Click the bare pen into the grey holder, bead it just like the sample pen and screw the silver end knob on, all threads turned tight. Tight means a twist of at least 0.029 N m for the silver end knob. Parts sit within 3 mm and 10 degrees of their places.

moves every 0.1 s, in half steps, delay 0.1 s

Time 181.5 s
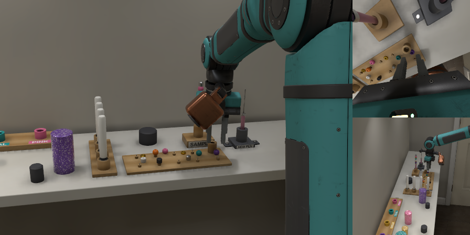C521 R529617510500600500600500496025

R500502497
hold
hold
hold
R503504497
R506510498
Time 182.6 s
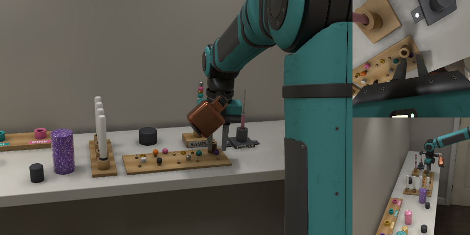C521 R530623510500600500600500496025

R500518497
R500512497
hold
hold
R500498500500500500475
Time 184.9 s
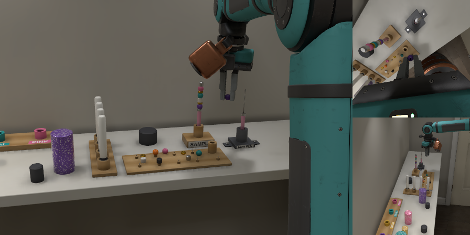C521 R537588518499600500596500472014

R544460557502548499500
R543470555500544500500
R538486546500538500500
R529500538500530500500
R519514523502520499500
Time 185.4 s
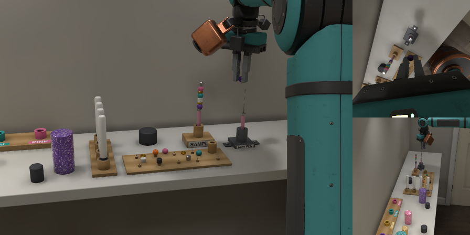C521 R546581530500600500582500442014

R509520511
R504516502
R502508499500502500500
hold
R499498498
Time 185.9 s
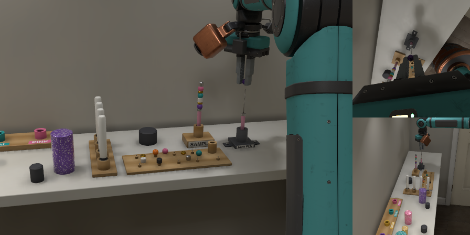C521 R548584533500600500576500435014

hold
hold
hold
R502504499
R503512497
R503518497
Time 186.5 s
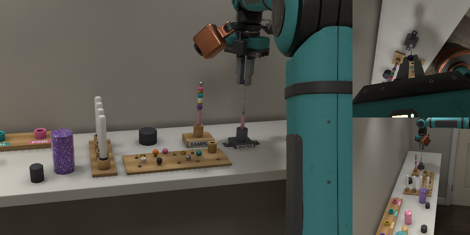C521 R548584533500600500576500435014

R502522496
R500528497
R500538497
R499550498
R499558498
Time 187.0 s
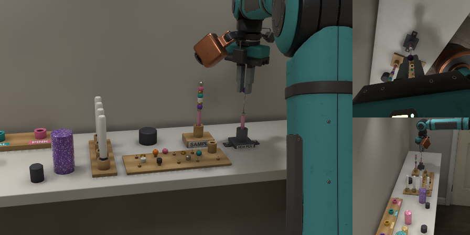C521 R549591533500600500576500435014

R499562498
R499558498
R500548497
R500534497
hold
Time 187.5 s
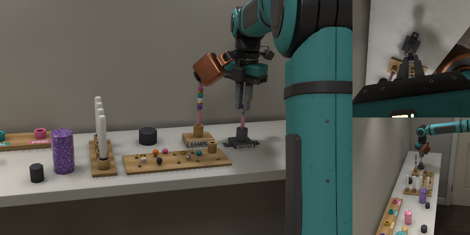C521 R549603533500600500576500435014

hold
hold
R499498498
hold
hold
R499496498500500500511
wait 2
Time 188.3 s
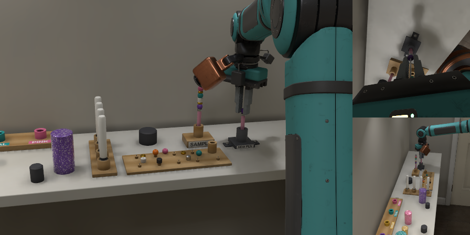C521 R549605533500600500576500435014

R500498497
R500490497
R500476497
R499448498
R499416498
R497400497500502500500
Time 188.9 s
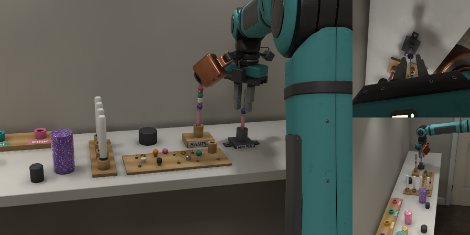C521 R549601533500600500576500435025

R495398497500504500500
R485418491500512500500
R472440484500524500500
R458462475500536500500
R450476471502544499500
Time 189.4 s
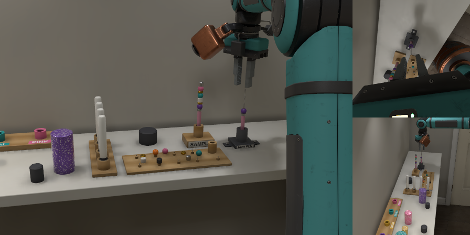C521 R547584532500600500572500431025

R445488468502546499497
R442496467500548500500
R442502467500548500500
R443504469500550500500
R443506469500550500500
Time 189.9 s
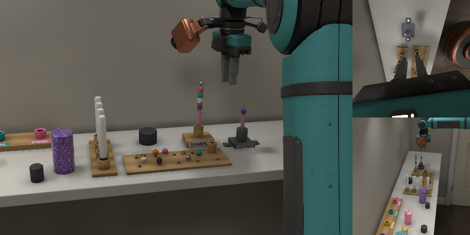C521 R536582526500600500546500411022

R443508469501550502500
R442512467501548502500
R442516467501548502500
R442524467500548500500
R443534469500550500500
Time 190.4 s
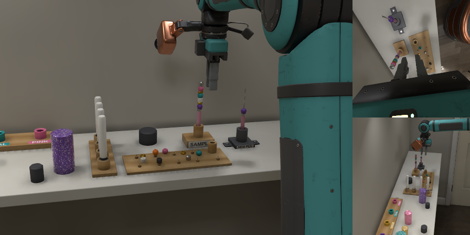C521 R524584520500600500512500401022

R442552467500550500500
R445572468500550500500
R449594470501544502500
R458614475501536502500
R469620481501526502500
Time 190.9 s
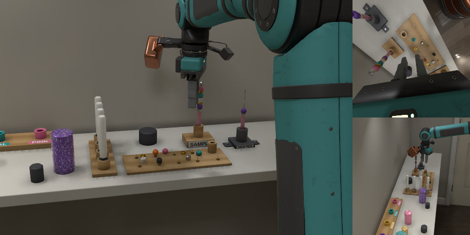C521 R513596514500600500477500403022

R480614488500516500500
R489592493
R496566495
R500538497
hold
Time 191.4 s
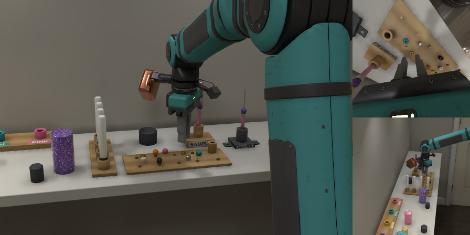C521 R508618512500600500465500406022

hold
hold
hold
R500508500
R499516498
R499524498
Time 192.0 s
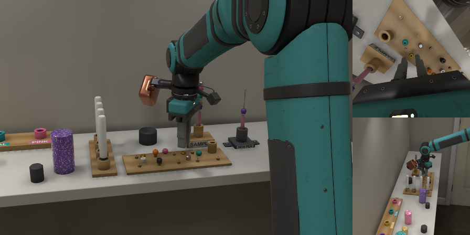C521 R508620512500600500465500406022

R499526498
R500524500
R502520499
R502512499
hold
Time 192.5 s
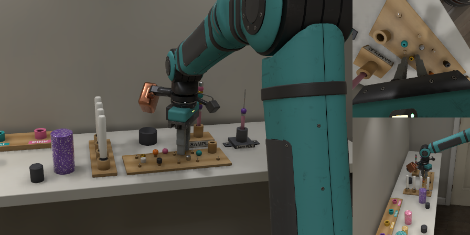C521 R508626512500600500465500406022

hold
R500498497500500500478
hold
hold
hold
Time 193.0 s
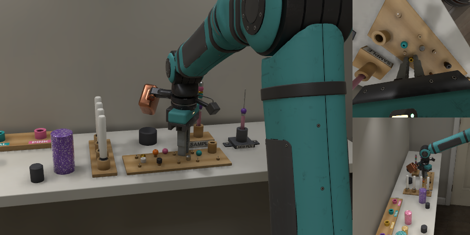C521 R508627512500600500465500406013

R500498500
hold
hold
R502484499
R502464499
R504428499501502502500
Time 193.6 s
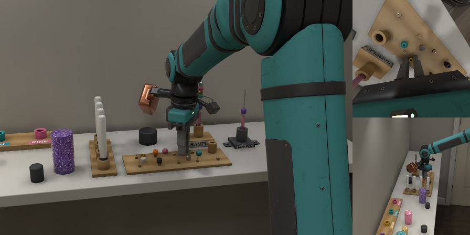C521 R508626512500600500465500406012

R507396502501504502500
R516372507500508500500
R527362514500512500500
R543364521500518500500
R558370530500524500500
